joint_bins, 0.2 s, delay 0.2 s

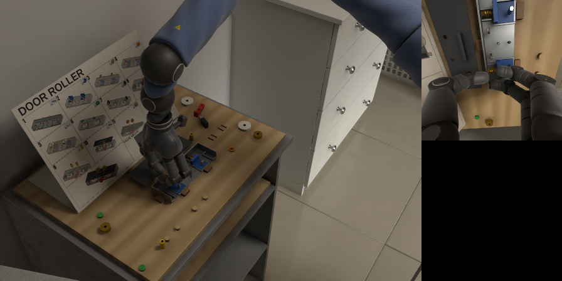R joints -4 111 -17 112 -63 11 15, 508 -714 51, 0 0 -100, -13 99 0, 7, tips 0 -17 159, 15 17 161, -15 8 159. Torso joints 625. Base. Camera 956 56 1023, -44 -57 -69, -79 61 0

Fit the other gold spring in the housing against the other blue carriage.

127 127 129 128 128 127 128 0 128 128 128 128 128 128 128 128 128 128 128 128 128
